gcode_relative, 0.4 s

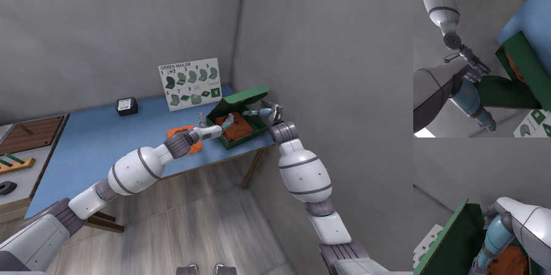R 795 -268 988, 75 60 -27, 60 -79 -9, 119, tips 16 -32 144, 30 129 154, 6 126 154. L 699 -42 999, 98 -19 -1, 19 98 0, 119, tips 22 14 152, 30 -129 154, 6 -130 154. Base. Head 0 50. Camera 183 0 1457, 64 0 -77, 0 -100 0

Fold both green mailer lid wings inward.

T1 G91 G1 X13.6 Y-16.1 Z1.8 A0.2 B-3.1 C-4.5 S118.6
T2 G91 G1 X-2.5 Y6.4 Z2.6 A0.3 B0.1 C6.0 S119.0
